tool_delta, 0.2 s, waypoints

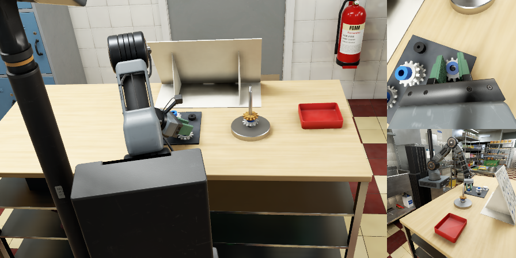R -96 862 1239, 74 57 37, 44 1 -90, 26. Base. Camera 1747, -5 57 82, 100 8 0

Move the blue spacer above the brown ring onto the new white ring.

R498500501500500500511 B500500500
